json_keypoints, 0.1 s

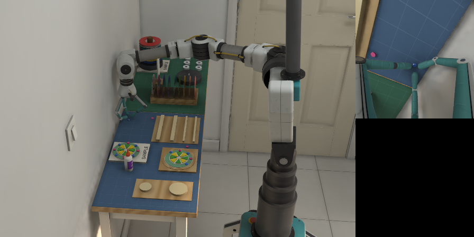R 725 -231 760, 0 1 -100, 100 6 0, 19, tips 0 -16 167, 14 8 167, -14 8 167. Base. Camera 109 1666 2099, 16 -81 -56, -98 -20 0
{"arm": {"points": [724.6, -231.7, 880.2, 705.7, -232.2, 760.1, 744.6, -230.0, 760.3], "thumb": [0.0, -15.9, 167.2], "index": [13.6, 8.0, 167.4], "middle": [-13.7, 8.1, 167.2]}, "base": [0.0, 0.0, 0.000]}

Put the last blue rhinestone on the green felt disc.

{"arm": {"points": [718.8, -232.7, 876.5, 705.1, -230.2, 755.7, 743.8, -232.5, 757.5], "thumb": [0.0, -15.5, 167.1], "index": [13.5, 7.4, 167.3], "middle": [-13.6, 7.7, 167.0]}}
